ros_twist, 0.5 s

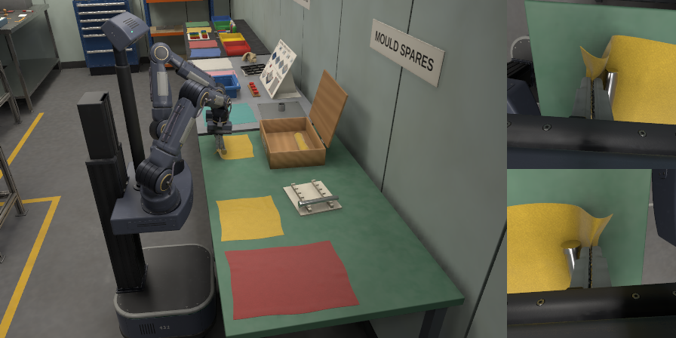R 305 190 45, -10 0 -99, -99 -6 10, 2. L 299 327 43, -10 -1 -99, 99 5 -10, 2. Base. Camera 314 -1564 948, 8 86 -51, 99 -10 -2

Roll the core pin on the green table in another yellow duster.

right_twist: {linear: {x: 0.063, y: 0.004, z: 0.004}, angular: {x: -0.02, y: 0.35, z: 0.00}}
right_gripper: {position: 0.003}
left_twist: {linear: {x: 0.062, y: 0.004, z: 0.006}, angular: {x: -0.03, y: 0.34, z: 0.00}}
left_gripper: {position: 0.003}
cmd_vel: {linear: {x: 0.000, y: 0.000}, angular: {z: 0.000}}
